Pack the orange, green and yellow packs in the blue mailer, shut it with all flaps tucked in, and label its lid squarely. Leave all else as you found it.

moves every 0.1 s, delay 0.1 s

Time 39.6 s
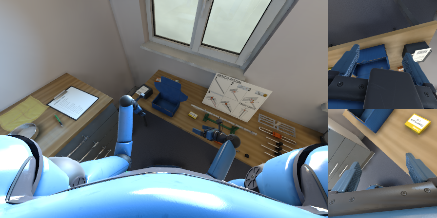C556 R563683331445561557584538539094e548652232 L456676365511592538438477575094e449651268

hold
R501496502502497499500 L500500502501502498500
R504490504506492496500 L500500506504506494500
R507483508510486493500 L500502510505512490500
R508477510513481491500 L499503513505517488500
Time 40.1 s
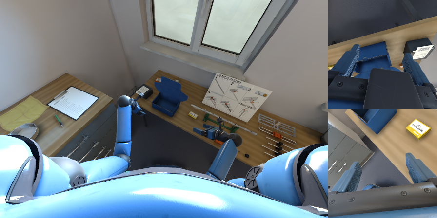C556 R565679333442559556580529552094e551653236 L456676367523589540444478580094e448650268

R509475512514479490500 L497504516504521487500
R510475511514480490500 L496506516501524488500
R509479509511483491500 L494507514496526493500
R506485506508487494500 L492507511493527498500
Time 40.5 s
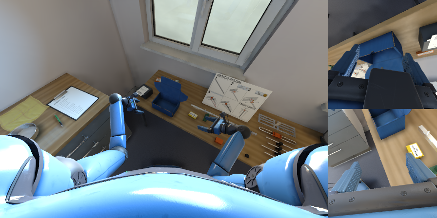C556 R569669337435558550564506577094e559653247 L454679374549583528472485595094e442646281

R503492504505492496500 L490508509491524504500
L489508507491521508500
L491505505493516509500
R500499499 L494502503495511508500
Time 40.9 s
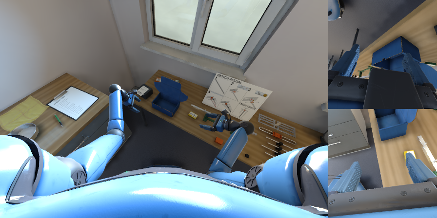C556 R569667338434558547558500581094e561653249 L450682377547589501505497600094e439636298

L496501501497506506500
hold
hold
L500500500500500500500
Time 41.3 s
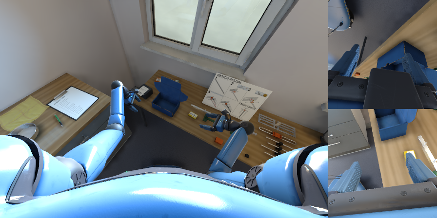C556 R569666338434558548558500581094e561653249 L449683377542591496510500599094e439634301

hold
B503501499
B507502498
B510503497
B512504496
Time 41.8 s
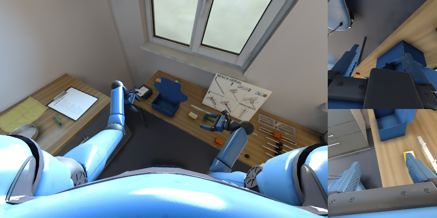C556 R569666339434558548558500581094e561653250 L449682378542591496510500599094e439634302

B515506494
R500500500 B519507493
B521507493
B523507492
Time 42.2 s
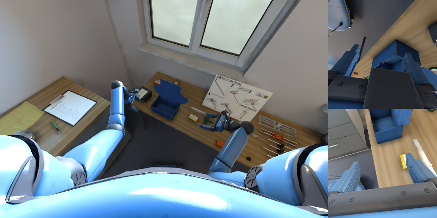C556 R570666338434558548558500581094e561653250 L449683378542591496510500599094e439634302

B526508491
B529509490
B530510490
B532511489
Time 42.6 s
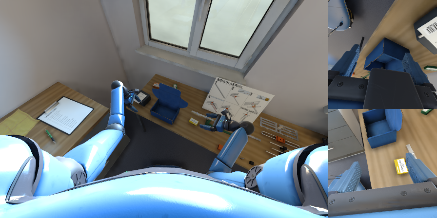C556 R569666338434558548558500581094e561653249 L449683377542591496510500599094e439634301

B534512488
B535512488
B536512488
B538512487
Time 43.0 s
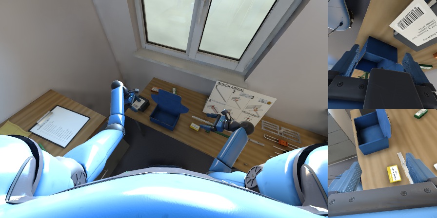C556 R570666338434558548558500581094e561653250 L449683377542591496510500599094e439634301

B539512486
B539512486
B539513487
B539513487
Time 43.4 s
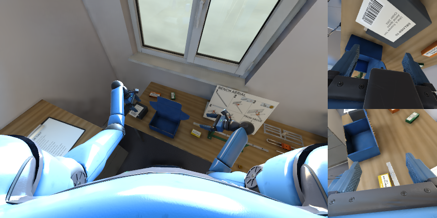C556 R569667338434558548558500581094e561653249 L449683377542591496510500599094e439634301

B538513487
B538512487
B538512487
B537512487
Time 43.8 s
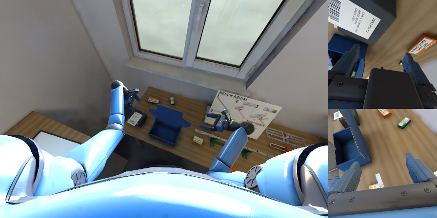C556 R570666338434558548558500581094e561653249 L449683377542591496510500599094e439634301

B535512487
B534511488
B532511489
B530510490
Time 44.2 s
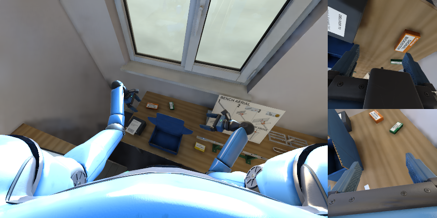C556 R570666338434558548558500581094e561653249 L449683377542591496510500599094e439634301

B528509490
B526508491
B523508492
B521507493
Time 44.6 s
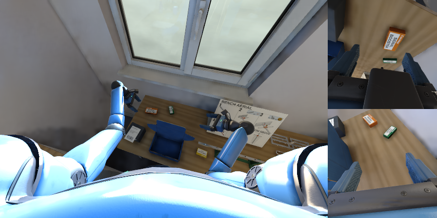C556 R569667338434558547558500581094e561653249 L449683377542591496510500599094e439634301

B518506494
B515505495
B512504495
B510503496
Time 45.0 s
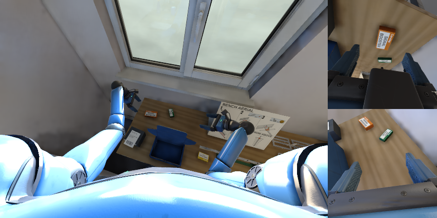C556 R570667338434558547558500581094e561653249 L449683377542591496510500599094e439634301

B506502498
B503501499
hold
hold
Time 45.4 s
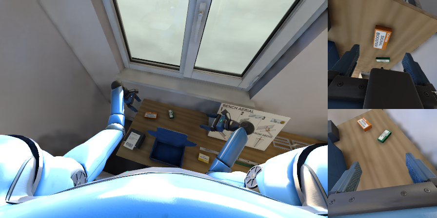C556 R570666338434558548558500581094e561653249 L449683377542591496510500599094e439634301

hold
hold
L501500500500500499500
L507501499499500494500
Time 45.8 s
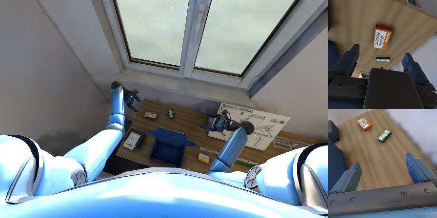C556 R569666338434558548558500581094e561653249 L449683377542590496510500599094e439634301

L515504497499500489500
L526508496499500487500
L536514495499500488500
L536517497500500499500
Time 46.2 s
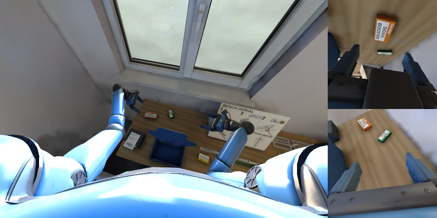C556 R570666338434558548558500581094e561653249 L460687376557582494510500599094e440634301

L529518499501500511500
L519513500502501514500
L509508500501501511500
L503503500501500506500
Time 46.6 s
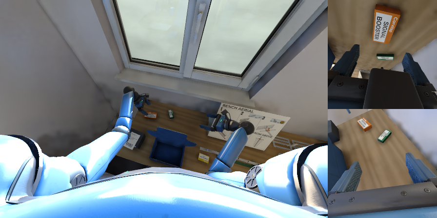C556 R569667338434558548558500581094e561653249 L468693376543590495511500599094e447636299

hold
L499500500
hold
L500501500
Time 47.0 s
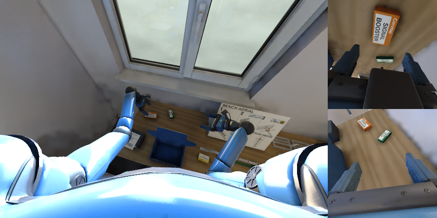C556 R570666338434558548558500581094e561653249 L469693376542591495511500599094e448636299

L502509499
L504519499
L506528498
L507533498500501500500
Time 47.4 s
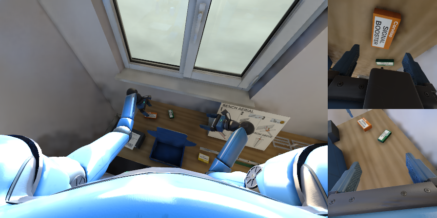C556 R569666338434558548558500581094e561653249 L471701376542591495511500599094e448636299

L506531498
L503525499500500500500
L501519499
L501514500
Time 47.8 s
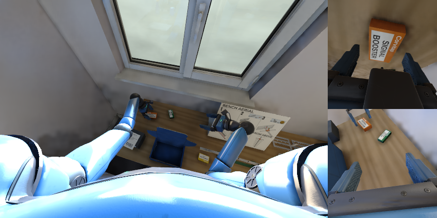C556 R569666338434558548558500581094e561653249 L472712375542591494512501599094e449634302

L501508500
hold
hold
L499499499500500500460
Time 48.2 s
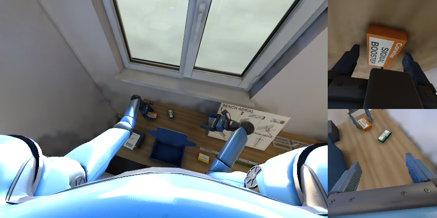C556 R569666338434558548558500581094e561653249 L473715375542591495512500599094e449633303

L499500499500500500460
L500500500500500500460
hold
L500499500500500500460
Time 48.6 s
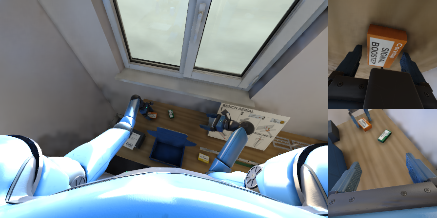C556 R570666338434558548558500581094e561653249 L472715375542591495512500599070e449633303

L500500500500500500460
L500500500500500500460
L500500500500500500490
L500500500500500500490
L500500500500500500490
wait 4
L500487499500499499500
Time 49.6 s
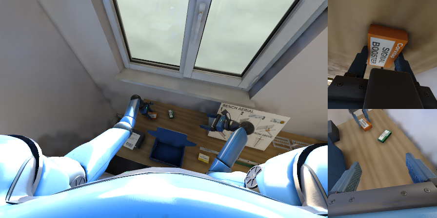C556 R569666338434558548558500581094e561653249 L472715375542591495512500599057e449633303

L500474498501499498500
L498465492503498496500
L497460484504497493500
L497457476504497492500
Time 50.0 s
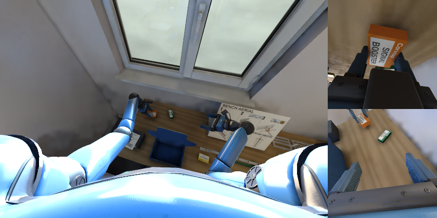C556 R569667338434558547558500581094e561653249 L472703372546589499509497600057e447641292

L497457469505498492500
L497457463506498492500
L496456459507498492500
L494455458507498493500
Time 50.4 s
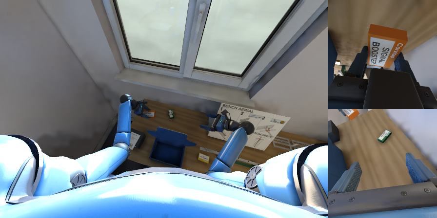C556 R570666338434558548558500581094e561653249 L470684358555583509504487599057e446649272

L493454457508496495500
L493455457509495496500
L493457457509495497500
L496464453507495498500
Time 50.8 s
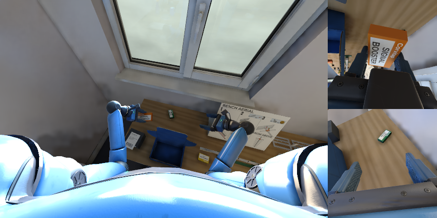C556 R570666338434558548558500581094e561653249 L468664340559577524496473596057e448653253

L503478446504497500500
L509494441500501501500
L514511441496505501500
L516524442492508502500
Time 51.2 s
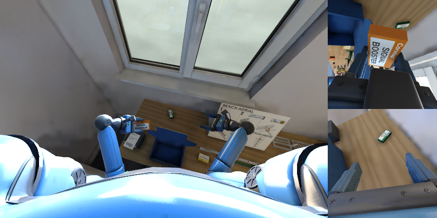C556 R569666338434558548558500581094e561653250 L470657316558576528494469595057e454651229

L518532444489510503500
L521536451487511504500
L528539464486512507500
L535538480488512509500
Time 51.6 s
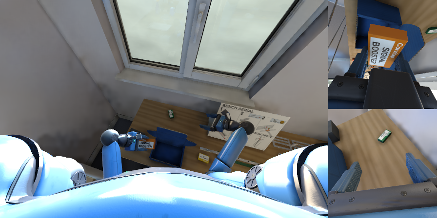C556 R569666338434558548558500581094e561653250 L479672294556582506510486599057e450647214

L543530498492509509500
L548522509496506508500
L548519509499504506500
L543518505500503504500
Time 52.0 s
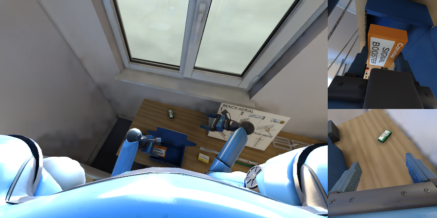C556 R570666338434558548558500581094e561653249 L498685292544589490524499597057e441651229

L530517501500502502500
L517514500
L507507501
hold
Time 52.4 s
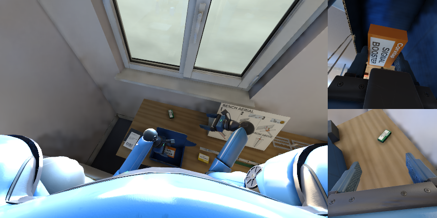C556 R569666338434558548558500581094e561653249 L509692293541590488527501596057e441652234

L500499501
hold
L500502500
L500511501
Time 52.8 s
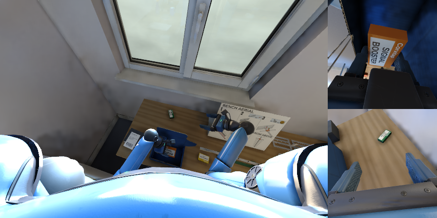C556 R569666338434558548558500581094e561653249 L510692293541590489526500596057e441652234

L500521501
L501530502501500501500
L501533502
L501530501
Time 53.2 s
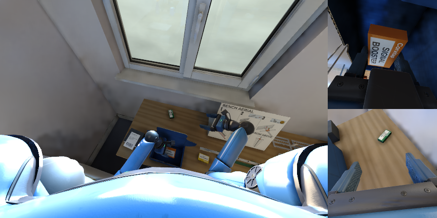C556 R570666338434558548558500581094e561653249 L510703294540591489526500596057e441652234

L500525500
L500519500
L500513500500500500517
L499506500
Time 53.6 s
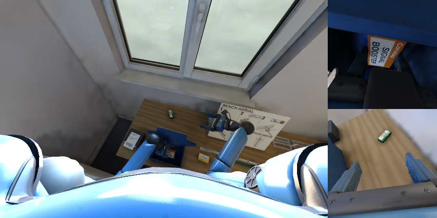C556 R569666338434558548558500581094e561653249 L510714294540591489526500596057e442652235

hold
L500501500
hold
hold
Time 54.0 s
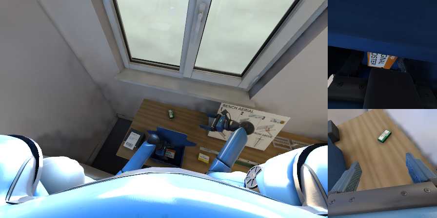C556 R569667338434558548558500581094e561653249 L510715294540591489526500596074e442652235

R492493503504496497500 L501487500
R483486507509492494492 L501473501
R474480511513489490500 L500458501
R467475514516486488483 L498449497501501499500
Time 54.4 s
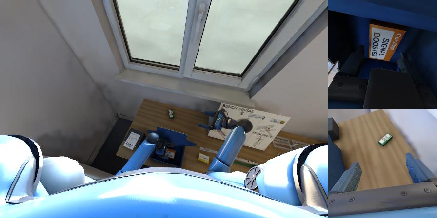C556 R563661341434558547549485586094e560653250 L510703294540591489526500596074e441652235

R463472515518484487500 L488455483504508497500
R462470516519483486481 L476468467507515495500
R461470515520483486500 L469479456510520493500
R462470514520483487500 L467485454513523491500
